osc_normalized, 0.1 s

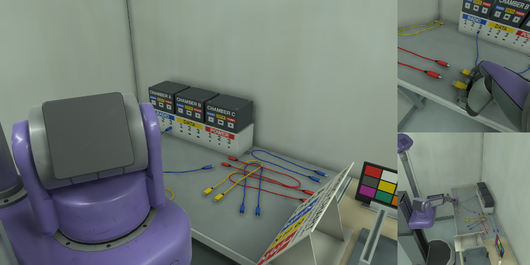R 330 522 758, -9 41 -91, 99 14 -4, 0, tips 18 35 104, 19 60 104, 7 33 77, -8 29 69, -16 30 60. Base. Camera -120 -383 1423, 62 63 -46, 70 -71 -2

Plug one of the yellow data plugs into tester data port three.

[0.002, -0.001, 0.034, 0.000, 0.000, 0.000, 1.00, -0.002, -0.016, 0.007, -0.001, 0.015, 0.009, 0.000, -0.002, -0.008, 0.000, -0.002, -0.007, -0.003, 0.003, -0.007, 0.000, 0.000, 0.000]
